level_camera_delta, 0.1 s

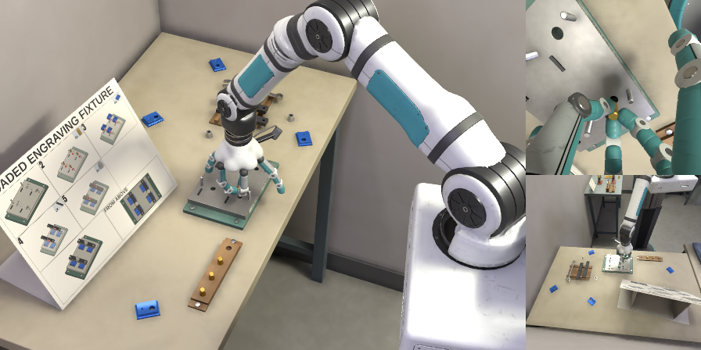R -42 1306 1299, 0 100 0, -37 0 -93, 7, tips 0 -11 146, 90 -29 145, 7 10 146, -7 10 146, -89 -29 145. Base. Camera 1364, 1 70 72, 100 -1 0

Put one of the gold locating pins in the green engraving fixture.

R501505500500500500493t500507496i500500500m496495497r504494496l499500500
